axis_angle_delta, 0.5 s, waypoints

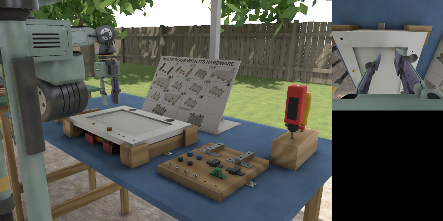R 541 245 117, 0 -8 -100, 100 0 0, 36. Base. Camera -69 -671 360, 68 68 -26, 71 -71 0

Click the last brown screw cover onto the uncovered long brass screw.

position: -0.1 0.0 0.0; rotation: 0.93 0.36 -0.02 0.5
base: 3.4 9.1 -0.1
